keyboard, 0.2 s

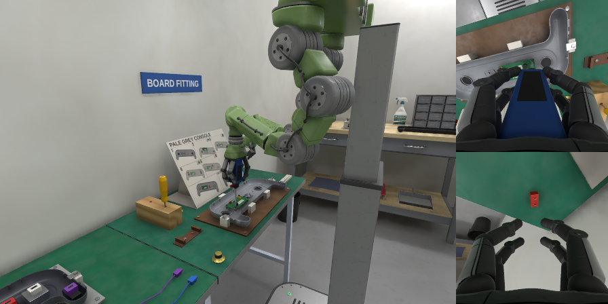R 102 418 1528, -23 91 35, -97 -20 -11, 29, tips 18 -23 147, 18 22 147, -18 22 147, -18 -22 147. L 28 361 961, 0 100 0, -73 0 -69, 33, tips 20 24 145, 18 -25 146, -18 -25 146, -18 26 145. Base. Camera 519, 0 25 97, 100 1 0

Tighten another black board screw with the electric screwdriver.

L> x15
